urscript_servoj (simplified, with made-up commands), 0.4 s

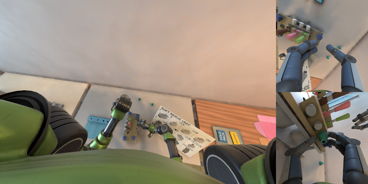R joints -10 -27 93 52 -66 -81, 276 24 119, 24 97 -7, 26 1 97, 35, tips 0 -27 146, 12 25 146, -12 25 146. L joints -25 -20 139 -27 -88 -142, 352 148 270, 1 0 -100, 94 34 1, 22, tips 0 20 146, 12 -19 146, -12 -19 147. Torso joints 791. Base. Camera 97 11 975, 50 8 -86, 16 -99 0
right: servoj([-0.1800, -0.4669, 1.6266, 0.9088, -1.1519, -1.4175])
right: rq_move(184)
right: set_thumb([0.000, -0.027, 0.146])
right: set_index([0.012, 0.025, 0.146])
right: set_middle([-0.012, 0.025, 0.146])
left: servoj([-0.4435, -0.3493, 2.4225, -0.4745, -1.5361, -2.4709])
left: rq_move(210)
left: set_thumb([0.000, 0.020, 0.146])
left: set_index([0.012, -0.019, 0.146])
left: set_middle([-0.012, -0.019, 0.147])
set_torso([0.791])
set_base([0.000, 0.000, 0.0000])

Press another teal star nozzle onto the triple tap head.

right: servoj([-0.0581, -0.4884, 1.6650, 0.8489, -1.2314, -1.4544])
right: rq_move(168)
right: set_thumb([0.000, -0.031, 0.146])
right: set_index([0.012, 0.029, 0.146])
right: set_middle([-0.012, 0.029, 0.146])
